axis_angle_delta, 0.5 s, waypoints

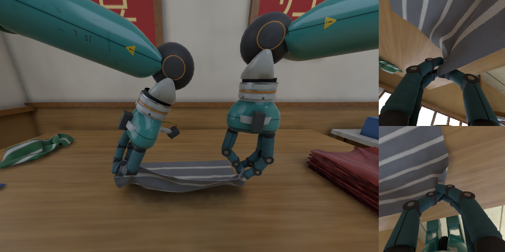R 437 -118 915, 3 0 -100, -23 -97 -1, 0, tips 0 -6 145, 12 -4 143, -12 6 147. L 437 146 912, 1 50 -86, -85 -45 -27, 0, tips 0 3 144, 12 -5 148, -12 -3 146. Base. Head 0 18. Camera 201 0 1087, 95 0 -31, 0 -100 0

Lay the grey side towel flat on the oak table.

right position: -2.7 -0.1 -1.6; rotation: 0.01 1.00 0.00 2.5; thumb: 0.0 1.0 -0.5; index: 0.0 -0.3 -0.2; middle: 0.0 -1.2 -0.6
left position: -2.7 0.0 -1.6; rotation: -0.20 0.97 -0.12 2.5; thumb: 0.0 -2.5 -1.6; index: 0.0 2.5 -1.4; middle: 0.0 2.0 -1.2
base: 0.0 0.0 0.0
